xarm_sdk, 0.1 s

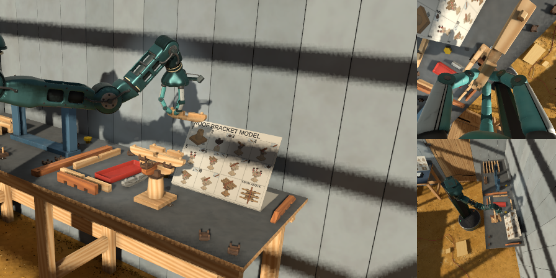R 618 266 365, 0 0 -100, -50 -87 0, 18, tips 0 -24 153, 12 7 151, -13 7 150. Base. Camera 567 -1167 696, 12 95 -29, 99 -11 7
arm.set_servo_cartesian([618.0, 266.0, 364.9, 180.0, -0.3, -29.9])
arm.set_gripper_position(106)
arm.move_thumb(0.0, -24.3, 152.6)
arm.move_index(11.6, 6.7, 150.9)
arm.move_middle(-12.8, 7.4, 150.1)
base.move(0.0, 0.0, 0.0)

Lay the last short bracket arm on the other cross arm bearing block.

arm.set_servo_cartesian([619.2, 267.1, 364.3, 179.9, -0.4, -30.0])
arm.set_gripper_position(18)
arm.move_thumb(0.0, -9.4, 145.9)
arm.move_index(8.3, -2.5, 147.6)
arm.move_middle(-12.8, -0.6, 149.1)
base.move(-18.7, 0.7, -4.2)
